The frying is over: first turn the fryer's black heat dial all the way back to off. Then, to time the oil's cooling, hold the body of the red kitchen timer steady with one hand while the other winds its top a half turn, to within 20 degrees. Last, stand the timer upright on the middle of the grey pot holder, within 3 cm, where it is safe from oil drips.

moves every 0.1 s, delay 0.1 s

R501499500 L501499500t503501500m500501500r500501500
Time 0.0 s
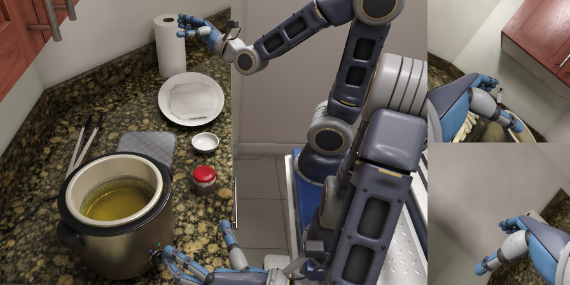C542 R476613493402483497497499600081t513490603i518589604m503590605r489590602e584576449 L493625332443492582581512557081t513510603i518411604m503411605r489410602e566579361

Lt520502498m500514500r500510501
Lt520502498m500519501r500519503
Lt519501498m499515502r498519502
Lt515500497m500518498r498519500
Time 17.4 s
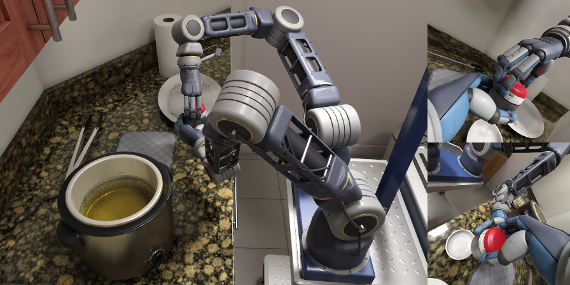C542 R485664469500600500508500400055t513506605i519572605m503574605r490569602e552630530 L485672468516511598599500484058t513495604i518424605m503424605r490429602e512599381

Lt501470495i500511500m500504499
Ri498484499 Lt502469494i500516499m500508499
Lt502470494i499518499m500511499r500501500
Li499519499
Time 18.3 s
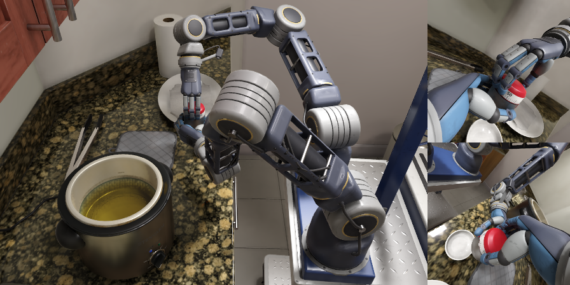C542 R485664469500600500494500400055t511506605i518572606m503574605r489570602e556628530 L485672468516511598599500483056t512491604i518423605m504423605r490429602e512599381

R502499498500539501500
R501498498500544501500
R501498498500547500500
R500498498499548500500t505530495i499485498r501496500
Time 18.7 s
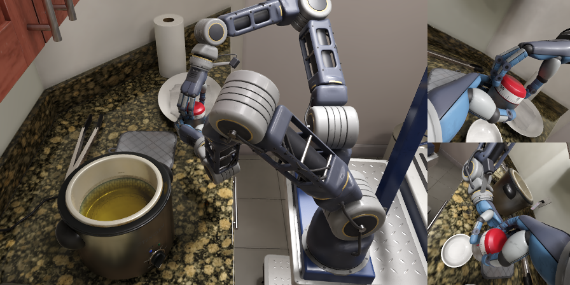C542 R485664468501600501436501423055t510506604i518572606m503575605r489571602e574610522 L485672469517511598599500483056t512491604i518423605m504423605r490429602e512599381

R500498498499546501500
R500498499500545501500e519443429
R500498499500545500500e510452424
R500497499500544500500e502459417
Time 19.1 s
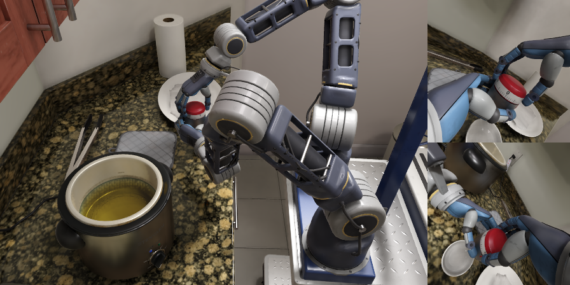C542 R485664468500600500401500488055t510506604i518572605m504575605r490571602e583586493 L485672469517511598599500483056t512491604i518424605m504423605r490429602e512599381

R500498498500541500500t506529495e496469417
R500498498500539500500
R500499499500540500500e487490447
R500499500500541500500
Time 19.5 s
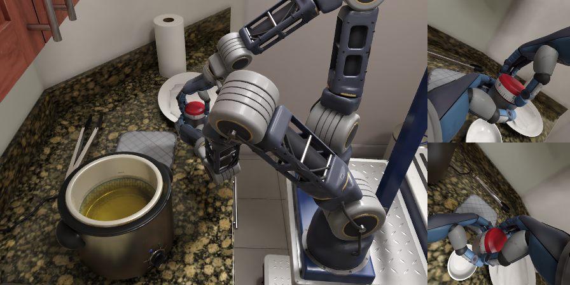C542 R484664468500600499411500545055t512507605i518573605m504575605r490571602e580576463 L485672468517511598599500483056t511492604i518424605m504423605r490429602e512599381

R500498500500544500500
R500497500501548500500
R500497499501548500500
R500497499500545500500 Lt505470494
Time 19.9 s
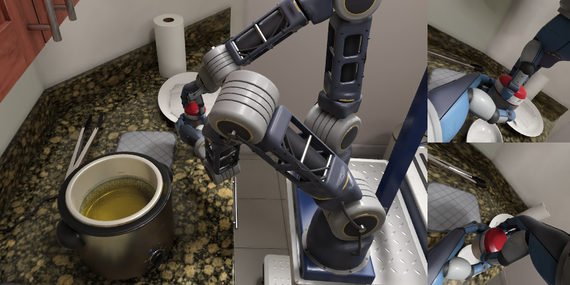C542 R484664468499600500459500591055t513507605i518573605m504575605r490571602e569576450 L485672468517511598599500483056t511492604i518424605m504423605r490429602e512599381

R501497499500537500500
R501497499500528499500
R502497499500517499500
R502497499500507500500
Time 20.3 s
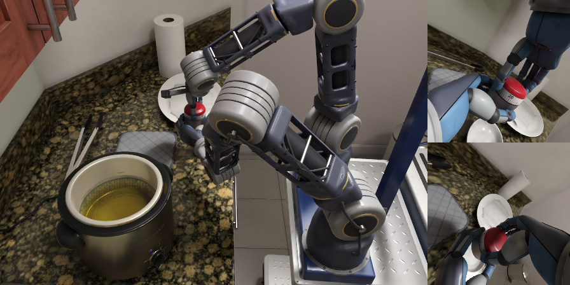C542 R483664468500600500492500600055t514507605i518573605m504575605r490571602e559578443 L485673468517511598599500483056t511492604i518424605m504423605r490429602e512599381

R502497499500502500500
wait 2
Lt504479497i499512500m500507499
Lt501494500i500504500m500502500
Lt500501500i500499500m500499500r500499500
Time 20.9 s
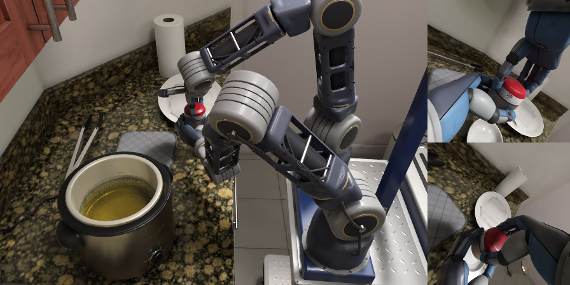C542 R483664468500600500494500600055t514507605i518573605m503575605r490570602e559578442 L485672468517511598599500483057t511493604i518424605m504423605r490429602e512599381

Lt500503500i500496500m500496500r500496500
Lt500505500i500494500m500494500r500493500
R501497499t500529495i499483499 Lt501515499i500491500m500489500r500489500
Lt502512500i500494500m500494500r500491500
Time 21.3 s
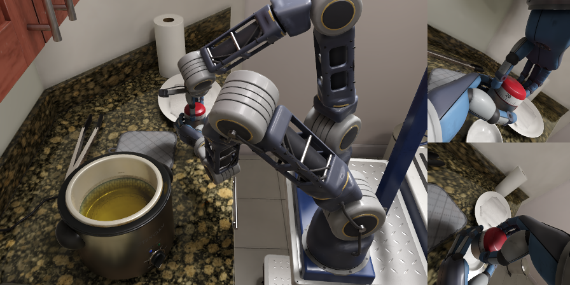C542 R484664468500600500494500600055t515507605i518573605m503574605r490569602e559578442 L485672468516511598599500484076t511503604i518415605m504414605r490420602e512599381

Rt498529495 Lt502507500i500499500m500499500r500494500
L501499499t501500500m500503500
L500499495
L499498489t500499500
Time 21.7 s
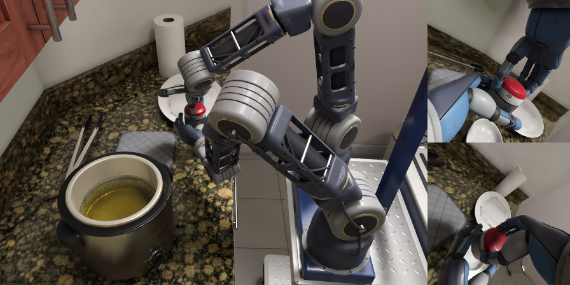C542 R484664468500600500494500600055t514506605i517573606m503574605r490570602e559578442 L484672467516511598599500484077t513506604i518416605m504416605r490416602e512599381

L498497483
R499499500 L497497478
R491501499e489504489 L497499474
R480504498 L496501474
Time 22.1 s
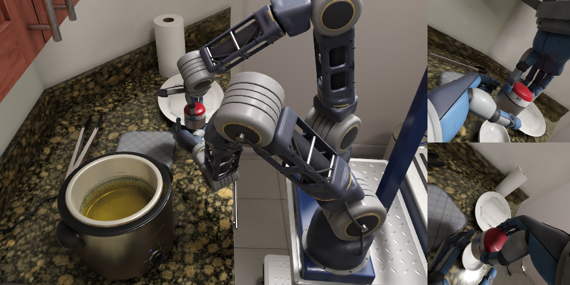C542 R480665468500600500494500600055t514506605i517573606m503574605r490570602e557579441 L483672457516511598599500484077t513505604i518416605m504416605r490416602e515597375

R468507496 L497503480e499503484
R461509497 L499503487
R457510496 L500502494
R456511496
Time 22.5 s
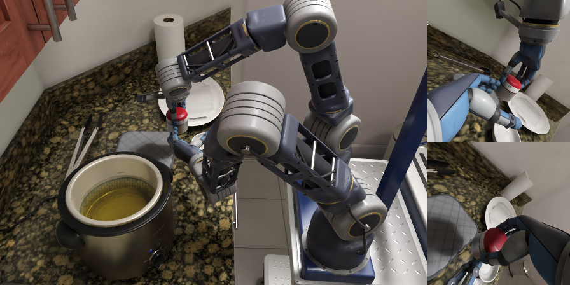C542 R463669466500600500494500600055t514506605i517573606m503574605r490570602e542585432 L482673452516511598599500484077t513505604i518416605m504416605r490416602e515598371

R457512496
R459514496t499529495m501490499
R466522497
R475529497
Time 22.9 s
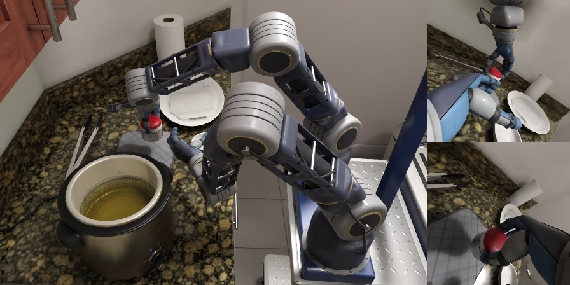C542 R448676464500600500494500600055t513506605i518573606m504575605r490570602e526596427 L482673452516511598599500484077t513505604i518416605m504416605r490416602e515598371

R487526498
R496518499
R500512500
R501507501
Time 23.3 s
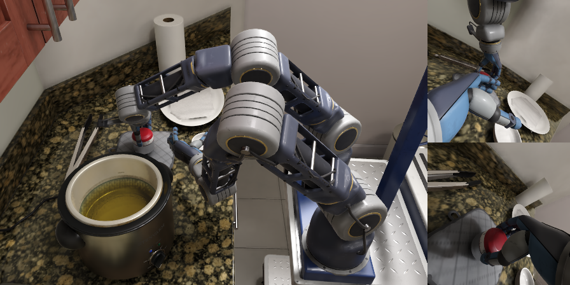C542 R444686464500600500494500600055t512506605i518573606m504575605r490570602e520602426 L482673452516511598599500484077t513505604i518416605m504416605r490416602e515598371

R501503500
hold
hold
hold
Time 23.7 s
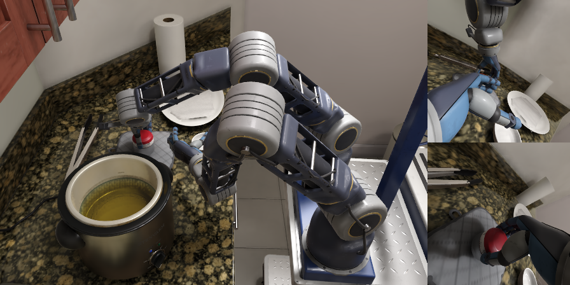C542 R444687464500600500494500600055t512506605i518573606m504575605r490570602e519602425 L482673452516511598599500484077t513505604i518416605m504416605r490416602e515598371

hold
Rt500521497i499488499m501493499r500497500
Rt500506500i500497500m500498500r500499500
Rt500499500i500501500m500501500r500501500
Rt500497500i500503500m500503500r500504500
Rt500494500i500505500m500505500r500507500
Rt500487499i500513499m500512500r500513500
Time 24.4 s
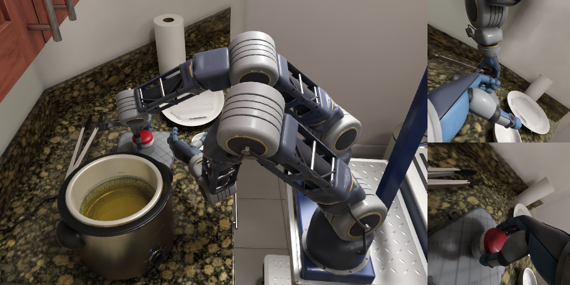C542 R444687464500600500494500600062t513502605i518576606m504578605r489574602e519602425 L482673452516511598599500484077t513505604i518416605m504416605r490416602e515598371

Rt500490500i500509500m500508500
Rt500495500i500504500m500503500
Rt500501500
hold
